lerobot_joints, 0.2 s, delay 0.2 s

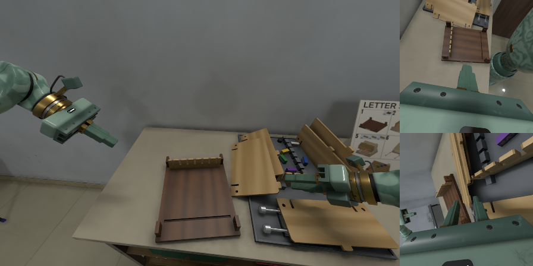R joints 74 96 -79 133 -83 31 -147, 435 -276 886, 47 62 -63, -13 -66 -74, 32. L joints 101 68 -75 103 159 -95 -32, 483 239 1005, -7 -70 -71, -100 9 0, 0. Torso joints 215. Base. Head 0 39. Camera 207 0 1259, 78 0 -63, 0 -100 0
{"right_j1.pos": 74.5, "right_j2.pos": 96.1, "right_j3.pos": -79.2, "right_j4.pos": 133.0, "right_j5.pos": -83.0, "right_j6.pos": 30.9, "right_j7.pos": -147.2, "right_grip.pos": 29, "left_j1.pos": 100.5, "left_j2.pos": 68.2, "left_j3.pos": -74.8, "left_j4.pos": 102.7, "left_j5.pos": 158.9, "left_j6.pos": -94.9, "left_j7.pos": -31.7, "left_grip.pos": 0, "t1.pos": 215.3, "forward.pos": 0.0, "left.pos": 0.0, "turn_left.pos": 0.0, "pan.pos": 0.1, "tilt.pos": 39.0}

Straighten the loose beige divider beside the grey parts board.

{"right_j1.pos": 73.7, "right_j2.pos": 95.7, "right_j3.pos": -80.1, "right_j4.pos": 132.4, "right_j5.pos": -82.3, "right_j6.pos": 29.8, "right_j7.pos": -148.5, "right_grip.pos": 29, "left_j1.pos": 100.6, "left_j2.pos": 68.2, "left_j3.pos": -74.8, "left_j4.pos": 102.7, "left_j5.pos": 158.9, "left_j6.pos": -94.9, "left_j7.pos": -31.7, "left_grip.pos": 0, "t1.pos": 215.4, "forward.pos": 0.1, "left.pos": -0.1, "turn_left.pos": 0.0, "pan.pos": 0.1, "tilt.pos": 39.0}
